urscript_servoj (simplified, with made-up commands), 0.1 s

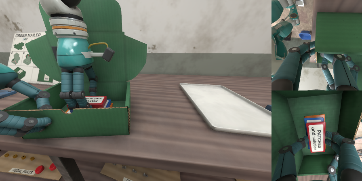R joints 120 15 -96 80 -72 70 83, 413 130 52, 0 0 -100, -100 -2 0, 40, tips 0 -29 145, 12 28 147, -12 29 146. L joints 66 95 -69 132 -63 40 34, 335 185 52, 0 -64 -77, 100 0 0, 0, tips 0 7 145, 12 -7 146, -12 -6 146. Torso joints 454. Base. Head 0 25. Camera 198 0 181, 91 0 -42, 0 -100 0
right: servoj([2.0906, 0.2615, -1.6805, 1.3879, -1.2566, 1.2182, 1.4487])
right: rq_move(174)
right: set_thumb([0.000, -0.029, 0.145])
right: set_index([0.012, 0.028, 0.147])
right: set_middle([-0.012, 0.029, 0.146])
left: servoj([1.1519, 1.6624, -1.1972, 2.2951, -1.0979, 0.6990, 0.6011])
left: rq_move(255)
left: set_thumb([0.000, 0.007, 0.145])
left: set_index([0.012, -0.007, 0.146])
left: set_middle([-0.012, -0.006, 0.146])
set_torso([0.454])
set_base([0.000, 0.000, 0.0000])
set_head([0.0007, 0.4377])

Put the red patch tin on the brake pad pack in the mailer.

right: servoj([2.0873, 0.2592, -1.6832, 1.3868, -1.2605, 1.2140, 1.4501])
right: rq_move(204)
right: set_thumb([0.000, -0.026, 0.144])
right: set_index([0.012, 0.025, 0.146])
right: set_middle([-0.012, 0.026, 0.145])
left: servoj([1.1479, 1.6574, -1.2025, 2.2925, -1.1054, 0.6973, 0.6004])
left: set_thumb([0.000, -0.014, 0.133])
left: set_index([0.012, 0.011, 0.137])
left: set_middle([-0.012, 0.013, 0.137])
